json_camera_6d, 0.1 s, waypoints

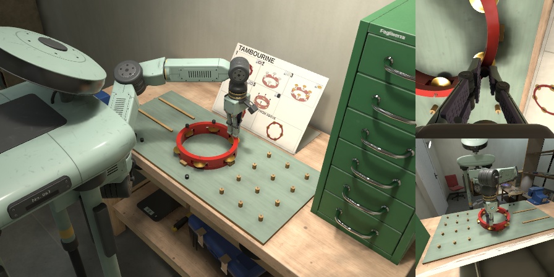R 100 -32 1420, -1 78 62, 70 -44 57, 12. Base. Camera 929, 1 -79 -62
{"arm": {"position": [0.100, -0.032, 1.420], "rotation": [-0.719, -0.438, 0.540, 0.695, -0.440, 0.569], "gripper": 0.012}, "base": [0.000, 0.000, 0.000]}

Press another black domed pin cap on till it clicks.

{"arm": {"position": [0.100, -0.032, 1.419], "rotation": [-0.715, -0.439, 0.543, 0.699, -0.440, 0.564], "gripper": 0.000}, "base": [-0.001, 0.000, 0.000]}
